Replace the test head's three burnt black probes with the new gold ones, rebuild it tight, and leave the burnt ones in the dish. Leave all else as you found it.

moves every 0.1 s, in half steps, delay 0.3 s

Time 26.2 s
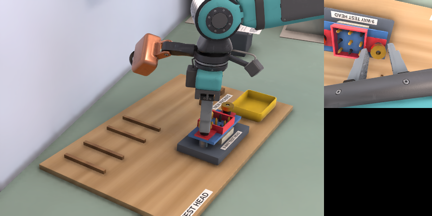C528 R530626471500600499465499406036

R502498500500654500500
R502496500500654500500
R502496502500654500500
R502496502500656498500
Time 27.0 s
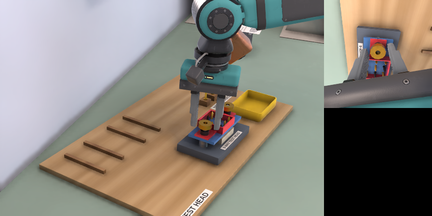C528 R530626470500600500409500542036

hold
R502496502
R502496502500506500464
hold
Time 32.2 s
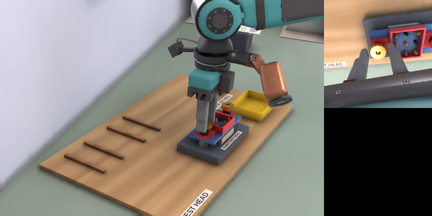C528 R530626470500600500558500581036

R502498500500656500500
R504498499500656502500
R504496501500656502500
R504496501500656502500
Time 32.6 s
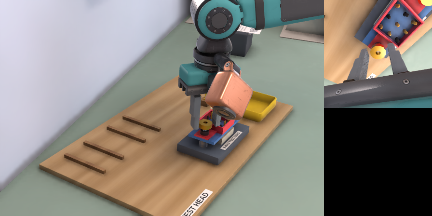C528 R530626470501600500599499514036

R502496502500654502500
R502498500500654500500
R502498500500654500500
R502498500500656500500
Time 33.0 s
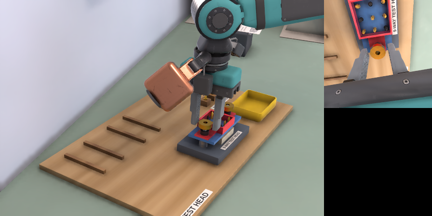C528 R530625470500600500577500436036

R502496502500656500500
R502496502502656500500
R504496501502656500500
R504498499502656500500
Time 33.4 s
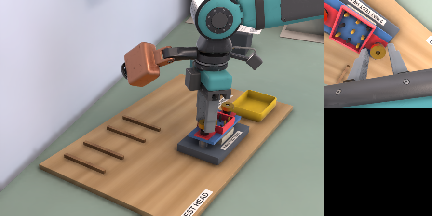C528 R530626470500600499506499400036

R504498499502656500500
R502498500500654500500
R502498500500654500500
R502496500500654500500
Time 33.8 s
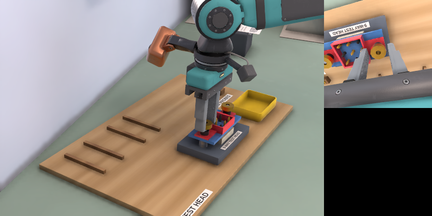C528 R530626470500600500423500436036

R502496502500656498500
R502496502500656498500
R502498502500654498500
R502498500500640498500
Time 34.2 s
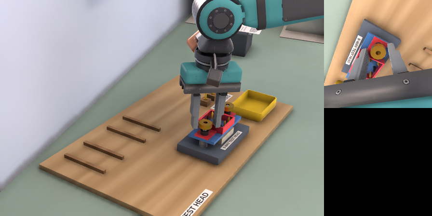C528 R530625470499600500400499502036

R502498500500618500500
R502498500500580500500
R502496502500544500500
hold
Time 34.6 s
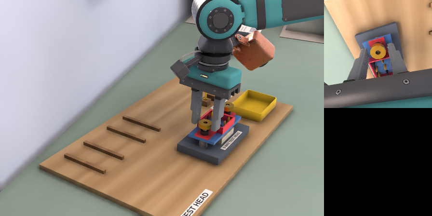C528 R530626470500600500434500576036

R502496502500506500464
hold
hold
R502498500
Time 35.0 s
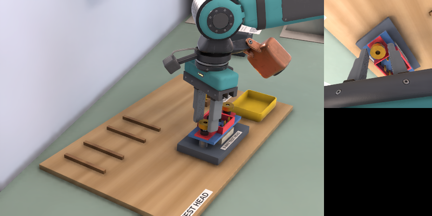C528 R530625471500600500445500583030

R502498500500496500500
R502498500500472500500
R502498500500442500500
R502496500500408500500
R502496500500382500500
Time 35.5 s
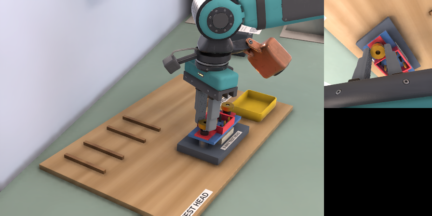C528 R530625470500600500443500582025

R502496500500368500500
R502496500500360500500
R502496500500358500500
R504496499500356500500
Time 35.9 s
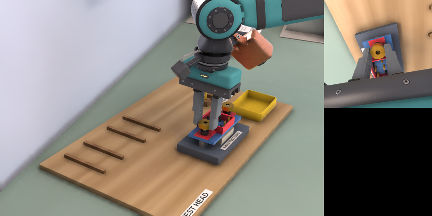C528 R530625470500600500409500540025

R504494499500356500500
R504494499500356500500
R504494499500356500500
R504494499500356500500
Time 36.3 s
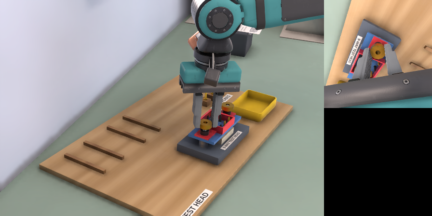C528 R530625470500600500406500466025

R504494499500356500500
R504494499498356500500
R504492499498356500500
R504492501498356500500
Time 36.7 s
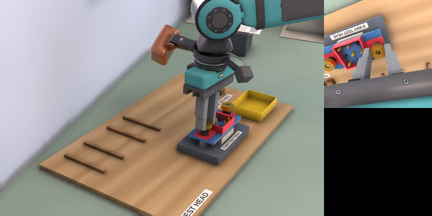C528 R530625470500600500455500410025

R504492501498356500500
R504492501498358500500
R504492499498372500500
R504492499498390500500
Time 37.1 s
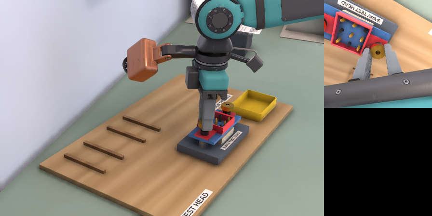C528 R530625470500600500530500405025

R504492499498426500500
R502492502500458500500
R502496502
hold
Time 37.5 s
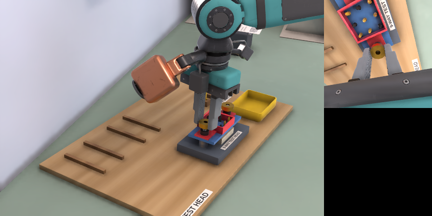C528 R530625470500600500580500440025

hold
hold
R502484500
R500470498500504500500
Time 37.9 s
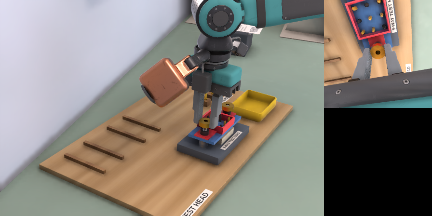C528 R530625470500600500584500446025

R492464489500512500500
R482470477500524500500
R472482466500536500500
R465492461500542500500
R463500460500546500500
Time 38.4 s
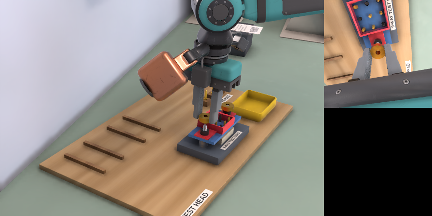C528 R529621469500600500581500442025

R465508459498548502500
R467518461500550502500
R472528466500550502500
R482538477500550500500
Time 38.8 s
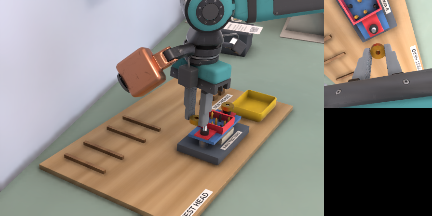C528 R523620463500600500566500425025

R489548486500548500500
R497554494500548500500
R502554498500548502500
R504556499500546500500
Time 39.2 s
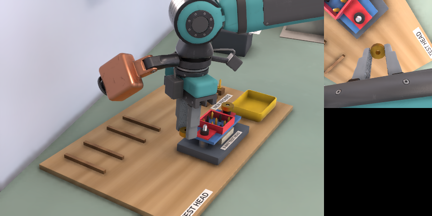C528 R519626459500600500543500410025

R502554500500542502500
R502550502500532500500
R502540502
R504526501500510500500
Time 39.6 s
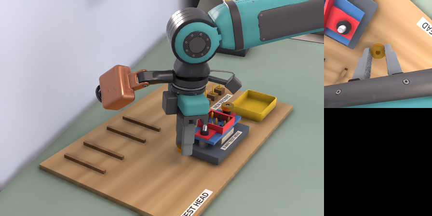C528 R519635458500600500520500402025

R502514500500504500511
R502504500
hold
hold
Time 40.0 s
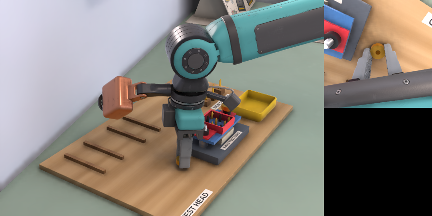C528 R519641458500600500511500401025

hold
hold
hold
hold
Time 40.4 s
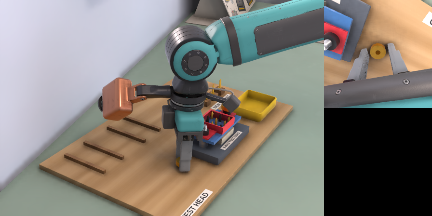C528 R519641458500600500511500401036

R502478502500502500500
R502458502500506500500
R502432502500516500500
R504418501500528502500
R507410507500540500500
R512410514500548500500
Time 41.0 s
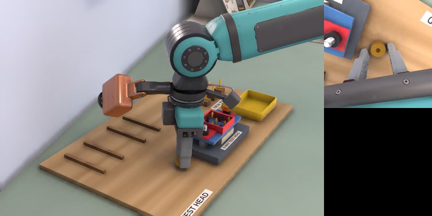C528 R519636458500600500508500400036

R526428534500552500500
R539448552500552500500
R552470566500552500500
R557484574500554500500
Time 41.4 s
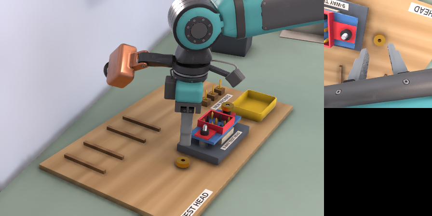C528 R520624460500600500486500401036

R559494575500554500500
R558498578500554500500
R560500579500552500500
R558500580502552500500
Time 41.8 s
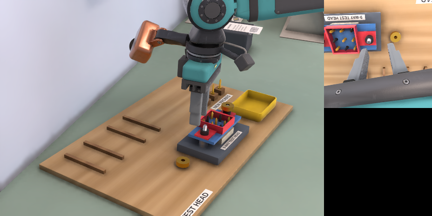C528 R528620471500600499458499409036

R560500579502552500500
R558502578502552500500
R552500570500546500500
R544500560500536500500
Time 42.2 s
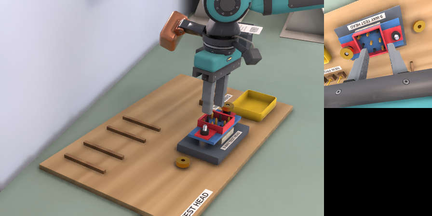C528 R536621483500600499435499424036

R531498539500522500500
hold
R510500509502504500500
R505498503
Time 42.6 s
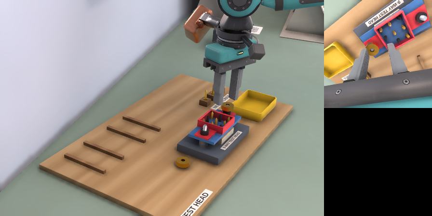C528 R543621492500600499420499440036

hold
hold
R502508502
R502518502
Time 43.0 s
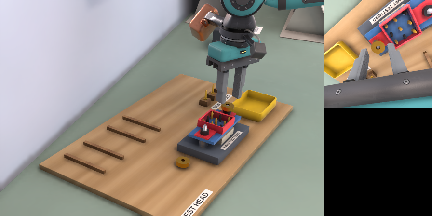C528 R544621493500600500419500442036

R502526502
R502524500
R502520500
R502514500
hold
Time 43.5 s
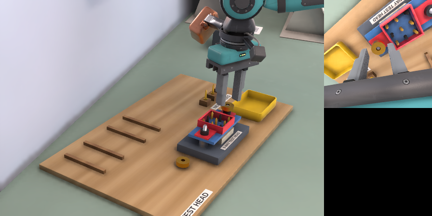C528 R544624494500600500419500442036

hold
hold
R502498500500500500464
hold
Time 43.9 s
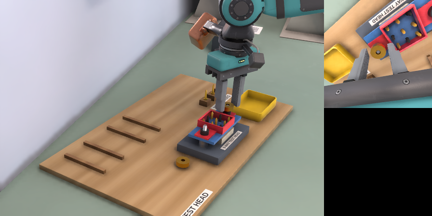C528 R544627493500600500419500442036

hold
hold
hold
hold
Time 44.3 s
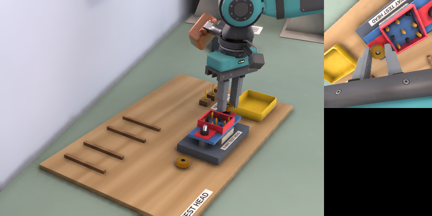C528 R544627493500600500419500442025

R504498501500472500500
R504498501500440500500
R504498501500402500500
R504498501500376500500
R504498501500360500500
R504498501500354500500
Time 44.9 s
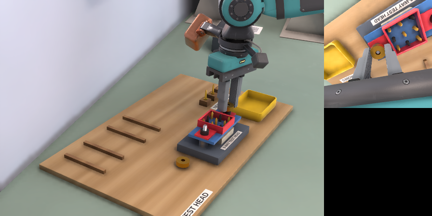C528 R544627493500600500434500425025

R504498501500352500500
R504498501500350500500
R504498501500350500500
R504498501500350500500
